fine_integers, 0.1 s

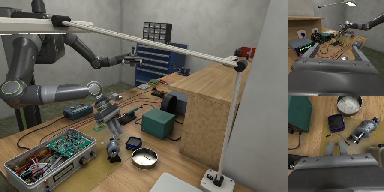R 495 -572 35, 46 -32 -83, -56 -83 0, 20. L 604 4 208, -13 -99 -7, -99 13 -4, 110. Camera 477 -1227 478, 17 91 -38, 99 -16 6
49475,-57242,3522,27225,-8369,8290,1969,60420,424,20811,11434,-13499,11122,11000

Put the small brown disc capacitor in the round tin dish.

49573,-57321,3189,27224,-8373,8291,1969,60431,420,20806,11423,-13500,11136,11000
